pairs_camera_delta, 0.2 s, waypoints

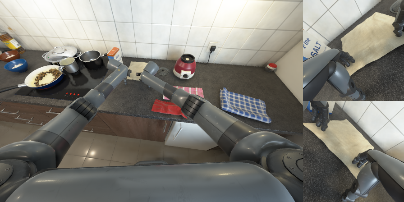R -19 -157 833, 0 61 79, -4 -79 61, 85, tips 16 -4 124, 28 97 124, 6 97 124, -17 97 121. L -205 -181 849, 0 61 80, -4 79 -61, 84, tips 16 3 123, 28 -97 125, 6 -97 124, -17 -98 121. Base. Head -2 55. Camera 1511, 0 -57 -82

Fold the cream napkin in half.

R: position x=+0 y=+1 z=+1 rotation rx=-0.4 ry=+0.0 rz=+0.0 grip=+1 thumb thumb_x=+0 thumb_y=+0 thumb_z=+0 index index_x=+0 index_y=-1 index_z=+0 middle middle_x=+0 middle_y=+0 middle_z=+0 ring ring_x=+0 ring_y=-1 ring_z=+0 | L: position x=+0 y=+2 z=+3 grip=-1 thumb thumb_x=+0 thumb_y=+0 thumb_z=+0 index index_x=+0 index_y=+0 index_z=+0 middle middle_x=+0 middle_y=+0 middle_z=+0 ring ring_x=+0 ring_y=+0 ring_z=+0 | base forward=+0 left=+0 turn_left=+0.0
